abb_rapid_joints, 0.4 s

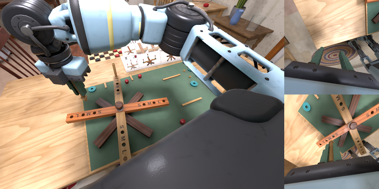R joints 123 9 -85 84 -84 97 -66, 495 13 1017, 0 -1 -100, -62 -79 0, 11. L joints 109 67 -57 116 99 -115 11, 415 354 1065, 0 0 -100, -63 -77 0, 50. Torso joints 412. Base. Head -30 51. Camera 176 -38 1312, 54 -32 -78, -51 -86 0
T_ROB_R: MoveAbsJ [122.6,9.0,-84.6,84.3,-84.2,97.4,-65.8], vmax, fine, tool0;
T_ROB_R: g_MoveTo 11.3;
T_ROB_L: MoveAbsJ [108.6,67.0,-56.8,116.2,99.4,-114.8,11.2], vmax, fine, tool0;
T_ROB_L: g_MoveTo 50.4;
Set_torso [411.7];
Set_base [0.0,0.0,0.0];
Set_head [-30.3,51.3];

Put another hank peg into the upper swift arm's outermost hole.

T_ROB_R: MoveAbsJ [119.7,-5.1,-87.3,66.7,-88.0,93.6,-69.9], vmax, fine, tool0;
T_ROB_R: g_MoveTo 0.3;
T_ROB_L: MoveAbsJ [108.6,67.0,-56.8,116.2,99.5,-114.8,11.2], vmax, fine, tool0;
Set_base [-0.1,-0.1,0.0];
